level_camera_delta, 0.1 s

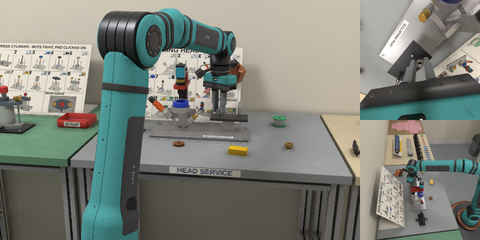R 135 385 1439, 0 100 0, -72 0 70, 20. Camera 468, 0 28 96, 100 0 0

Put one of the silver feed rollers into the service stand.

R500508500501500499480
